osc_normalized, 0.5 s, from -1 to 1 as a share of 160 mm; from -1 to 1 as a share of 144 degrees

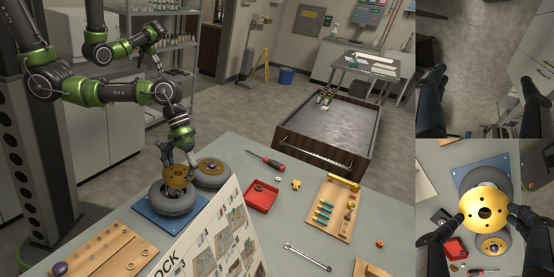R 600 -206 147, -1 -1 -100, -87 49 1, 75, tips 0 -45 145, 12 47 147, -12 47 147. L 166 550 194, 4 13 -99, -98 17 -1, 126, tips 0 75 145, 12 -74 147, -12 -74 147. Base. Camera 781 -837 648, -14 85 -50, 97 23 12

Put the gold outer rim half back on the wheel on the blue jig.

[-0.042, -0.036, -0.047, -0.001, 0.001, 0.016, 0.04, 0.000, 0.000, 0.000, 0.000, 0.000, 0.000, 0.000, 0.000, 0.000, 0.000, -0.003, 0.001, 0.000, 0.000, 0.000, -1.00, 0.000, 0.000, 0.000, 0.000, 0.000, 0.000, 0.000, 0.000, 0.000, 0.000, 0.000, 0.000]
